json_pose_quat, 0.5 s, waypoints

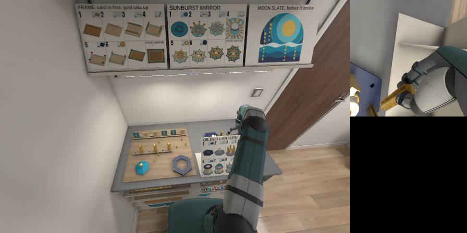R 600 -241 980, 9 63 -77, -57 -60 -56, 4, tips 15 38 123, 23 56 125, 6 58 124. Base. Camera 24 173 1706, 74 1 -68, 1 -100 0
{"arm": {"position": [0.600, -0.241, 0.980], "rotation": [0.332, -0.893, 0.299, 0.062], "gripper": 0.004, "thumb": [0.015, 0.038, 0.123], "index": [0.023, 0.056, 0.125], "middle": [0.006, 0.058, 0.124]}, "base": [0.000, 0.000, 0.000]}

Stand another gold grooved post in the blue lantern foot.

{"arm": {"position": [0.604, -0.258, 0.939], "rotation": [0.313, -0.873, 0.373, 0.033], "gripper": 0.000, "thumb": [0.017, 0.047, 0.121], "index": [0.022, 0.048, 0.123], "middle": [0.006, 0.055, 0.123]}}
